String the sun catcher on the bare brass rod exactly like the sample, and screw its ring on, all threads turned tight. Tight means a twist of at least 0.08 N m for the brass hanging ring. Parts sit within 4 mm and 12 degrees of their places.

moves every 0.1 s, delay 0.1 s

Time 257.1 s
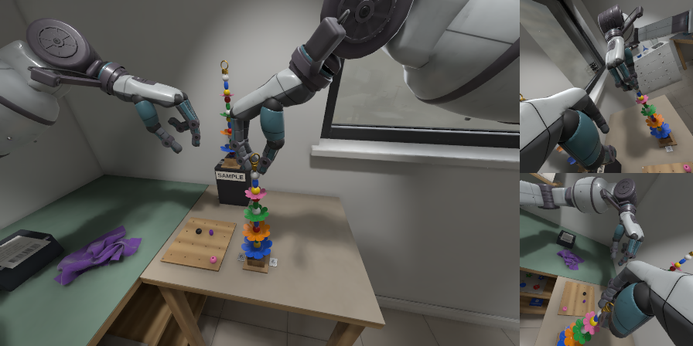C530 R501538324497600502422496562005t522545652i533571654m508569654e632509278 L456536351528596505406529483013t521466653i523418655m508446593e345545279 E510530

R498500499500543500500e477467506
R498500500500545500500
R498500500501547499500
R497500499501550498500e446454514
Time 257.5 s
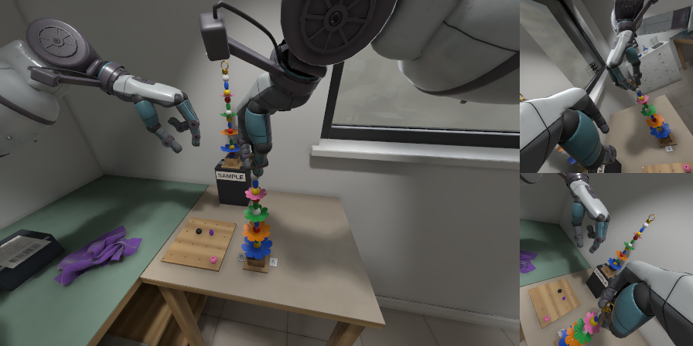C530 R500538324498600503474496597005t522545652i533571654m508569654e623495279 L456536351528596505406529483013t521466653i523418655m508446593e345545279 E510530

R496500500500554498500e438454514
R497500501500557498500e434460514
R498500501500556498500t501517494i498491497m500492497
R498500501500536498500t500507498i499496499m500497499
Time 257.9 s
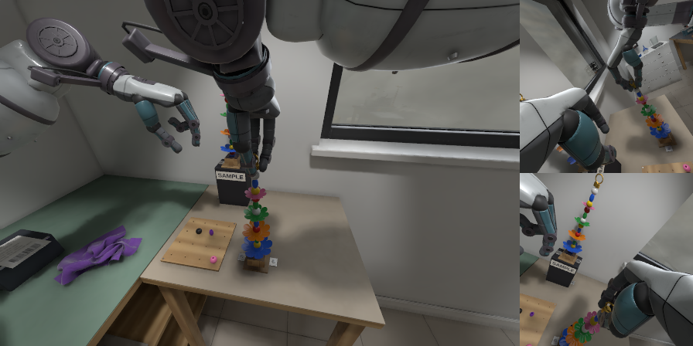C530 R500538324501600504550496587005t522545652i533571654m508569654e600478285 L456536351528596505406529483013t521466653i523418655m508446593e345545279 E510530

R499500500500509498500t500499500i500501500m499500500
R502500499500482499500m500501500e516503495
R503500499500462500500i500501500
R503500499501450500500t500500499m500501500e555526488
